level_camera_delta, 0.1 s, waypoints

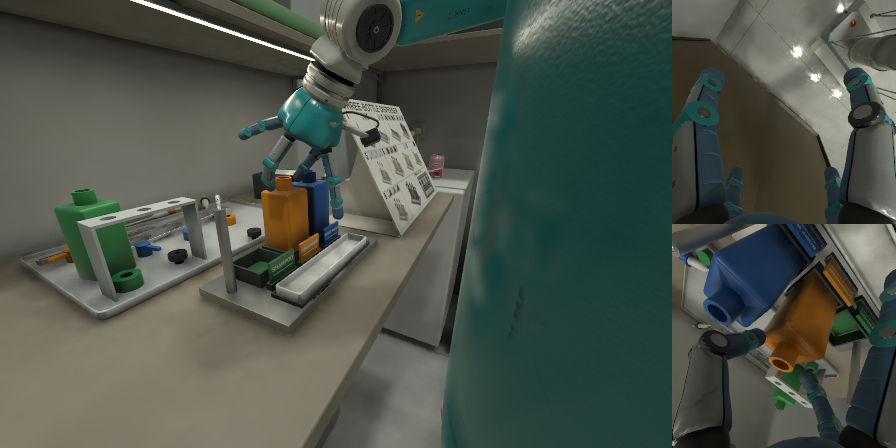R -74 79 402, -46 85 26, -47 1 -88, 48, tips 0 -31 123, 96 0 109, 0 31 123, -96 0 109. L -444 -58 -293, 0 100 0, 51 0 86, 126, tips 0 73 123, 73 0 123, 0 -73 123, -73 0 123. Base. Head -60 20. Camera 219, 0 35 94, 100 0 0

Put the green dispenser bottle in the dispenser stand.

R495481498504493495499t500501500i500500500m500500500r500500500 L500500500 B500500500 E502500
